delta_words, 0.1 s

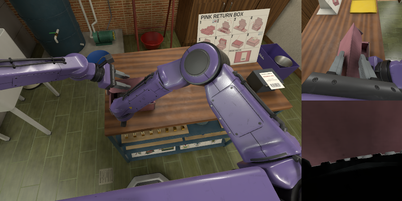R -127 632 414, -10 72 69, 99 0 14, 0. L -108 498 417, 71 67 24, 13 21 -97, 41. Base. Head -9 57. Camera 1489, 0 84 54, 100 0 0

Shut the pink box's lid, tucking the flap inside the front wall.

R right 10 up 24 near 21 tipaway 0 L right 1 down 1 away 1 tipaway 0 close 2
